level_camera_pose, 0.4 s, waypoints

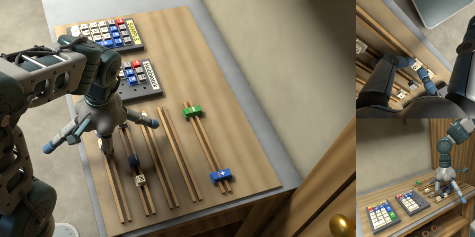R -93 819 504, 0 100 0, -33 0 94, 16, tips 0 -17 157, 124 0 138, 0 18 157, -124 0 138. Camera 865, 8 82 57, 100 -10 0
R477705376500600500467500594016t500500500i500500500m500500500r500500500

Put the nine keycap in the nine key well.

R479697386499600501467499594000t500505498i492500507m500494497r511500508
